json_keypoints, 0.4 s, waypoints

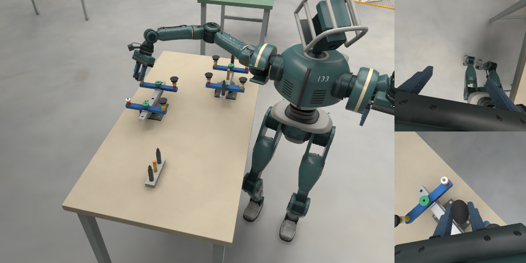R 259 -769 196, 48 -14 -87, -27 -96 0, 31. L 289 300 344, 0 0 -100, 0 -100 0, 110. Base. Camera 1315 143 1065, -65 -35 -67, -48 88 1
{"right": {"points": [201.3, -752.4, 299.4, 265.9, -744.1, 195.5, 252.4, -793.2, 195.6]}, "left": {"points": [289.0, 300.0, 463.7, 289.1, 235.0, 343.7, 289.0, 365.0, 343.7]}, "base": [0.0, 0.0, 0.000]}

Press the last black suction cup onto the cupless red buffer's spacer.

{"right": {"points": [264.0, -747.8, 282.5, 326.3, -733.0, 178.5, 320.7, -778.7, 178.8]}, "left": {"points": [289.1, 300.0, 463.6, 289.2, 234.9, 343.7, 289.1, 364.9, 343.6]}, "base": [-0.2, -0.1, 0.000]}
